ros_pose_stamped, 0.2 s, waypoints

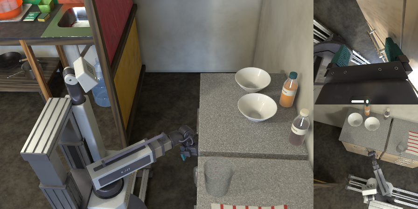R 468 237 602, 20 -15 -97, 92 -30 24, 92. Camera 518 -828 2040, -15 71 -69, 99 12 -9
pose: {position: {x: 0.4675, y: 0.2368, z: 0.6024}, orientation: {x: 0.805, y: 0.580, z: 0.036, w: 0.121}}
gripper: {position: 0.0923}

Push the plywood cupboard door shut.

pose: {position: {x: 0.4644, y: 0.2383, z: 0.6022}, orientation: {x: 0.805, y: 0.579, z: 0.034, w: 0.122}}
gripper: {position: 0.0936}
